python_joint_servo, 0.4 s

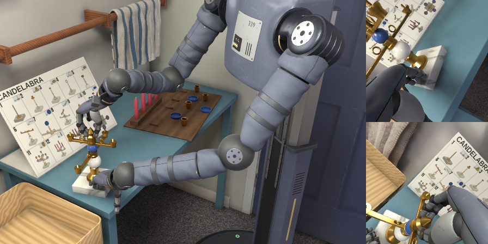R joints 25 14 -33 100 -11 -103 69, 547 -186 210, 0 0 -100, 72 -70 0, 16, tips 14 30 124, 24 60 125, 6 62 125, -10 42 56, -22 42 51. L joints 31 0 -42 49 67 -46 -77, 528 -67 32, 12 -15 -98, -13 98 -17, 96, tips 15 12 123, 21 -106 124, 4 -106 125, -13 -107 122, -28 -104 102. Torso joints 847. Base. Camera 735 935 882, -36 -79 -49, -91 40 3
right.servo_j([0.438, 0.243, -0.568, 1.740, -0.191, -1.792, 1.209])
right.gripper.move(0.016)
right.move_thumb(0.014, 0.030, 0.124)
right.move_index(0.024, 0.060, 0.125)
right.move_middle(0.006, 0.062, 0.125)
right.move_ring(-0.010, 0.042, 0.056)
right.move_little(-0.022, 0.042, 0.051)
left.servo_j([0.538, 0.005, -0.735, 0.853, 1.161, -0.806, -1.340])
left.gripper.move(0.096)
left.move_thumb(0.015, 0.012, 0.123)
left.move_index(0.021, -0.106, 0.124)
left.move_middle(0.004, -0.106, 0.125)
left.move_ring(-0.013, -0.107, 0.122)
left.move_little(-0.028, -0.104, 0.102)
torso.move(0.847)
base.move(0.000, 0.000, 0.000)

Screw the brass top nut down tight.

right.servo_j([0.406, 0.487, -0.583, 1.848, 0.217, -1.406, 0.728])
right.gripper.move(0.036)
right.move_thumb(0.015, 0.020, 0.124)
right.move_index(0.024, 0.071, 0.125)
right.move_middle(0.006, 0.071, 0.125)
right.move_ring(-0.010, 0.041, 0.062)
right.move_little(-0.022, 0.040, 0.056)
left.servo_j([0.542, 0.000, -0.738, 0.835, 1.158, -0.808, -1.343])
left.move_middle(0.005, -0.103, 0.126)
torso.move(0.848)
